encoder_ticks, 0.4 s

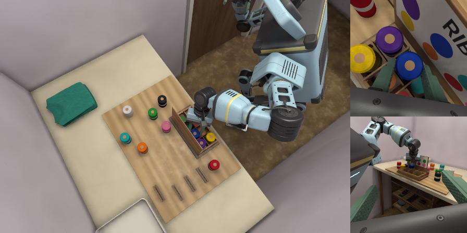R joints 67 7 -1 133 -78 85 -32, 371 -61 243, -12 99 2, 95 11 28, 110. L joints 48 125 -27 125 -94 78 124, 333 584 87, -7 50 -86, 99 13 0, 44. Torso joints 278. Base. Camera 336 867 1051, 11 -31 -94, -93 -38 1
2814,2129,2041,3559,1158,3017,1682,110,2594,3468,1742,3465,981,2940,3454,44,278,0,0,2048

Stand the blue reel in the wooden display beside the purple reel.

2814,2129,2041,3559,1157,3017,1682,110,2589,3462,1738,3467,972,2935,3461,34,278,0,0,2048
